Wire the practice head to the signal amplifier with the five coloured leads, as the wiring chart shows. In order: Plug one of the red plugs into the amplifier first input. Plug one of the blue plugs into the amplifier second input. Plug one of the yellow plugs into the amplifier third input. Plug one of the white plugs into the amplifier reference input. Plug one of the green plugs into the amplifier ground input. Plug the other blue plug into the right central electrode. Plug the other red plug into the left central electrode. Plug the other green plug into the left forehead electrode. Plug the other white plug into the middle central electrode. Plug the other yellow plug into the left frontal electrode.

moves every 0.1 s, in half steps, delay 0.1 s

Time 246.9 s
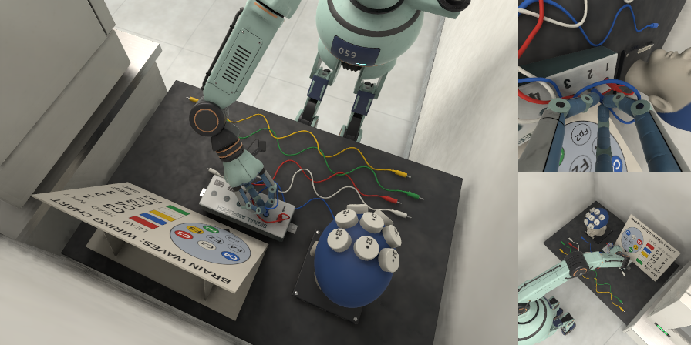C565 R500685319544569443535428440006t500483646i508502644m493502644e521589403

R499528504502500501500
R499528502
R502528501
hold
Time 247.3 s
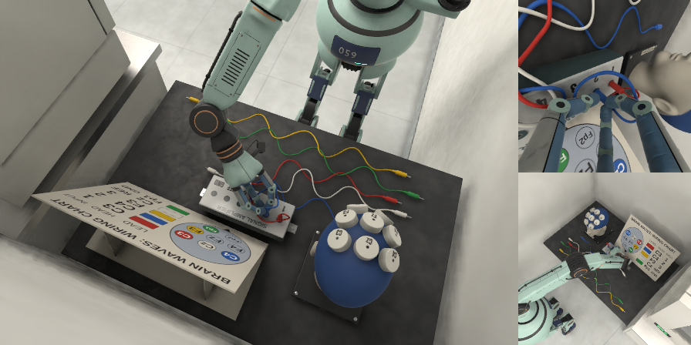C565 R499688320544569443535428440008t500483646i508505645m494506644e521591403

R503520499
hold
hold
R503510499i508503502m489502502
R500500500i510503502m487502502
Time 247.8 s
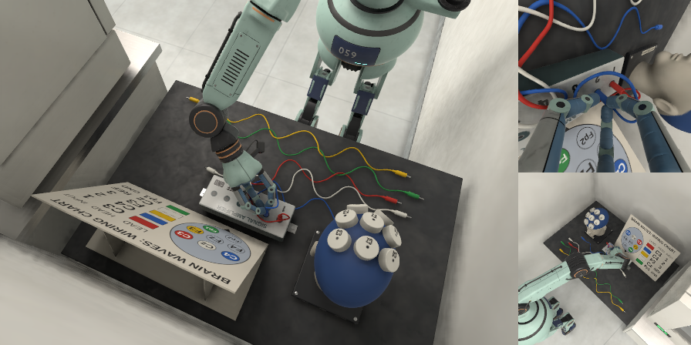C565 R499688320544569442535428440009t500483646i508507645m494508645e520591403

R493482508i511504503m486502503
R486464520502500501500t500499501i506502502m494502502
R479456539515496501500i500501500m501500500
R474456552532492501500i498499499
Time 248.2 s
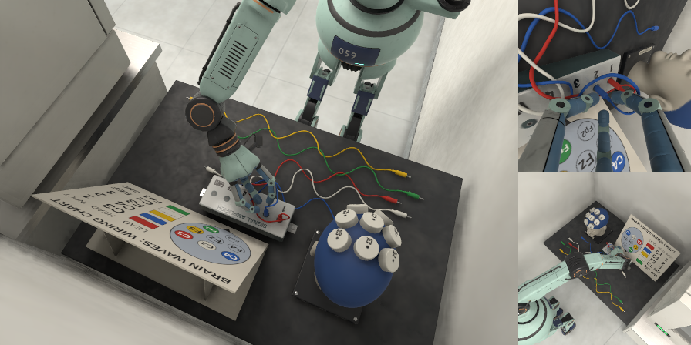C565 R498685322544570443535429439023t500483647i518510647m481509647e521588404

R473464560547488505500
R473476565557488509500
R474482567563486514500t500500499m501500500
R477488566565486516500i499500500
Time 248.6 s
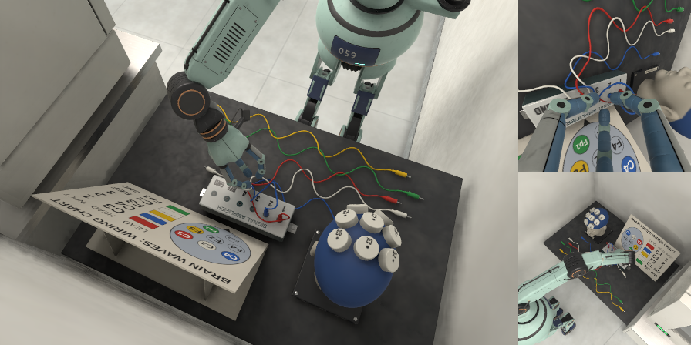C565 R492677338544586476543456421021t500482647i516509646m484509646e521584406

R479492560563484520500
R480494559564484524500
R482496557561482530500
R484500558558478533500
